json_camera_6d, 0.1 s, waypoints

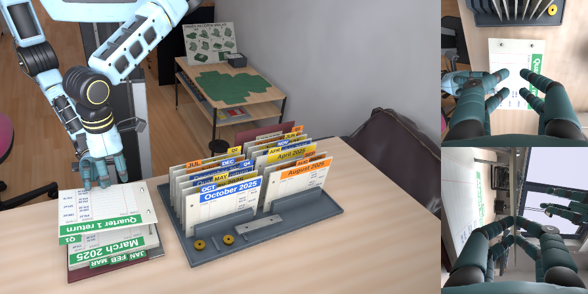R -316 104 814, 39 49 -78, 15 -87 -47, 0, tips 18 -6 129, 19 7 130, -19 7 130, -19 -6 130. L -240 63 728, 2 78 62, 39 56 -73, 15, tips 19 16 131, 19 -16 131, -19 -16 131, -19 16 131. Base. Camera 1438, 6 -81 -59
{"right": {"position": [-0.316, 0.104, 0.814], "rotation": [0.907, -0.069, 0.415, 0.148, -0.870, -0.470], "gripper": 0.000, "thumb": [0.018, -0.006, 0.129], "index": [0.019, 0.007, 0.130], "middle": [-0.019, 0.007, 0.130], "ring": [-0.019, -0.006, 0.130]}, "left": {"position": [-0.240, 0.063, 0.728], "rotation": [0.919, -0.256, 0.300, 0.394, 0.564, -0.726], "gripper": 0.015, "thumb": [0.019, 0.016, 0.131], "index": [0.019, -0.016, 0.131], "middle": [-0.019, -0.016, 0.131], "ring": [-0.019, 0.016, 0.131]}, "base": [0.000, 0.000, 0.000]}

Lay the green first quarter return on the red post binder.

{"right": {"position": [-0.315, 0.106, 0.815], "rotation": [0.906, -0.070, 0.418, 0.147, -0.873, -0.465], "gripper": 0.000, "thumb": [0.018, 0.015, 0.117], "index": [0.019, -0.027, 0.104], "middle": [-0.019, -0.028, 0.103], "ring": [-0.019, 0.027, 0.104]}, "left": {"position": [-0.239, 0.052, 0.720], "rotation": [0.919, -0.257, 0.299, 0.394, 0.564, -0.726], "gripper": 0.016, "thumb": [0.019, 0.017, 0.131], "index": [0.019, -0.016, 0.131], "middle": [-0.019, -0.017, 0.130], "ring": [-0.019, 0.016, 0.131]}, "base": [0.000, -0.001, -0.001]}
